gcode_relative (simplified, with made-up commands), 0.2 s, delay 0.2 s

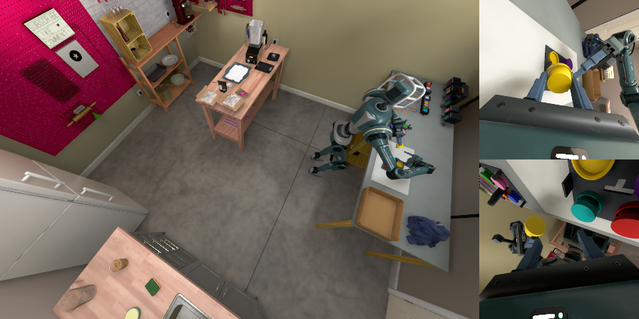R 388 -217 126, -38 75 -54, -34 -66 -67, 69. L 380 -95 127, 38 -81 -45, -37 -58 72, 45. Base. Camera -783 -1209 1476, -15 39 -91, 96 28 -4

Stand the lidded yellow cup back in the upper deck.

T1 G91 G1 X-4.8 Y17.8 Z4.9 A6.6 B4.0 C-0.2 S69.0
T2 G91 G1 X-11.9 Y3.6 Z7.0 A-7.5 B-3.6 C0.2 S38.9
